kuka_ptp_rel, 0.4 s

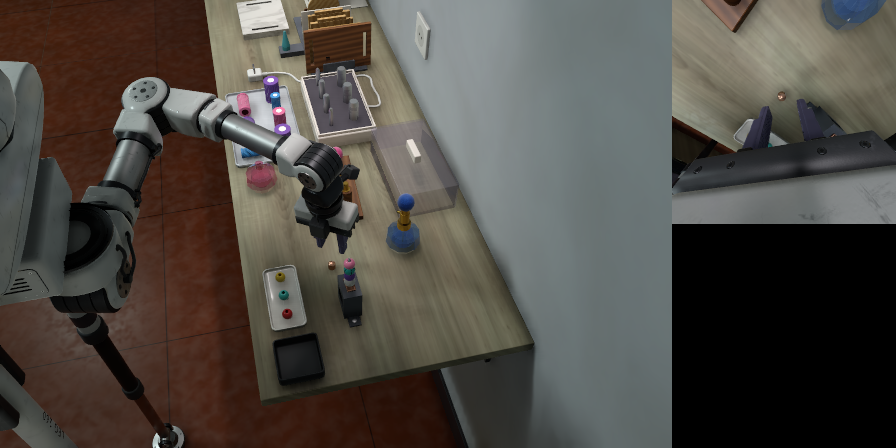R joints -77 99 85 123 85 88 -101, 649 114 81, 8 5 -100, 82 -57 4, 36. Torso joints 566. Camera 521 -637 1020, 12 64 -76, 98 -21 -3

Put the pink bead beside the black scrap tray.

PTP_REL {A1 -0.65, A2 3.05, A3 -7.24, A4 0.92, A5 -2.83, A6 1.85, A7 13.96}
